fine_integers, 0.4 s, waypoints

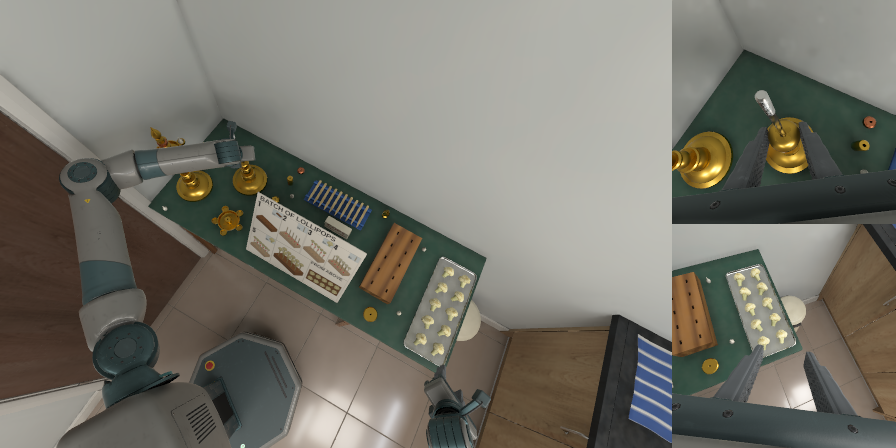R 687 -203 340, 49 2 -87, 4 -100 0, 60. L 494 768 198, 19 46 -87, 93 -38 0, 45. Base. Camera 414 88 1227, 24 25 -94, 87 -49 9
68732,-20332,34046,-30284,-556,-8008,6007,49441,76839,19815,-23097,-15528,-6226,4453,0,0,0

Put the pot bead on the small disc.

68685,-20378,34078,-30328,-373,-8027,6007,49284,76790,17953,-23102,-15598,-6179,5952,43,-2,0
